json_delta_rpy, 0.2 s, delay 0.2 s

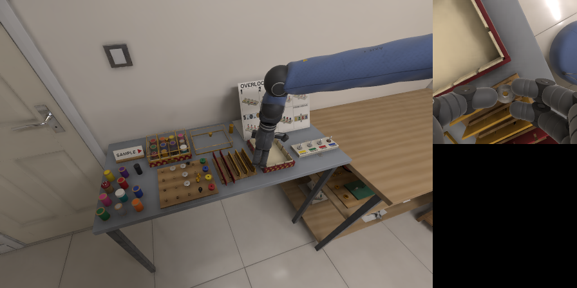R 666 -143 74, 0 1 -100, -98 20 1, 14, tips 0 -20 159, 15 16 160, -15 17 160. Base. Head 4 43. Camera 139 1 659, 72 6 -69, 7 -100 0

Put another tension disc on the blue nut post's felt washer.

{"arm": {"position": {"x": 22.8, "y": -41.5, "z": -0.4}, "rotation": {"roll": -0.1, "pitch": -0.1, "yaw": -1.2}, "grip": 0.00}}
